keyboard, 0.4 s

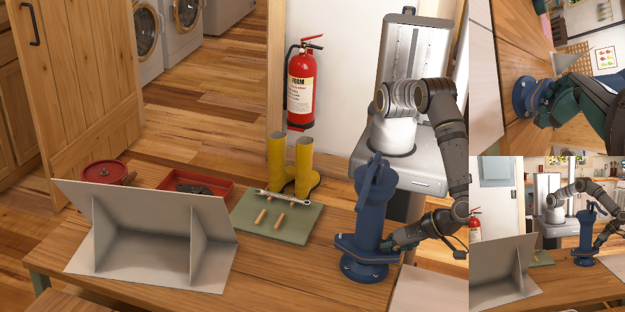R 368 958 1087, -18 88 44, -98 -14 -13, 13, tips 14 19 89, 15 53 92, 5 37 53. Base. Camera 1035, -1 53 85, 100 2 0

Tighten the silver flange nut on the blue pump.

> a1 s3 i1 q46 l4 x3 thumb 0 5 0 index -1 2 0 middle 0 -1 5
